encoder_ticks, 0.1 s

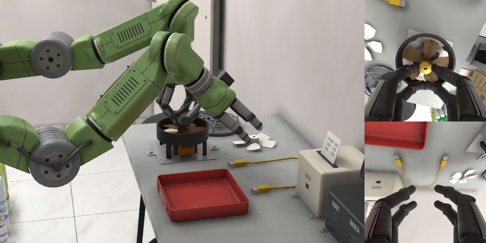R joints -4 14 33 88 36 -110 -55, 686 -151 121, 69 6 -73, -8 100 0, 36, tips 18 -26 147, 18 26 146, -18 26 146, -18 -26 147. L joints -17 24 62 29 116 153 144, 592 46 85, 0 0 -100, -98 -20 0, 19, tips 18 18 146, 18 -17 146, -18 -6 142, -18 6 142. Torso joints 648. Base. Camera 211 -1291 609, 26 90 -36, 96 -28 0
1999,2203,2419,3046,2455,799,1425,36,18,-26,147,18,26,146,-18,26,146,-18,-26,147,1859,2316,2752,2384,3363,3787,3682,19,18,18,146,18,-17,146,-18,-6,142,-18,6,142,648,0,0,2048

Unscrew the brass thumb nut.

1999,2201,2419,3047,2455,798,1425,37,18,-26,147,18,27,147,-18,27,147,-18,-26,147,1860,2315,2757,2381,3361,3791,3679,4,18,7,142,18,1,139,-18,1,139,-18,-1,139,648,0,0,2048
